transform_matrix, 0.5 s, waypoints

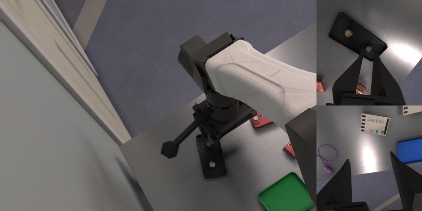R 399 -296 127, 0 0 -100, 1 100 0, 75. L 433 352 31, -1 1 -100, 100 4 -1, 20. Camera 190 446 669, 51 -6 -86, -49 -84 -23
right matrix: -1.000 0.007 0.005 0.399 0.007 1.000 0.000 -0.296 -0.005 0.000 -1.000 0.127; gripper: 0.075
left matrix: -0.039 0.999 -0.009 0.433 0.999 0.039 0.010 0.352 0.010 -0.008 -1.000 0.031; gripper: 0.020

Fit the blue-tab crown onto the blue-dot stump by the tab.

left matrix: -0.038 0.999 -0.016 0.434 0.999 0.039 0.010 0.352 0.010 -0.016 -1.000 0.026
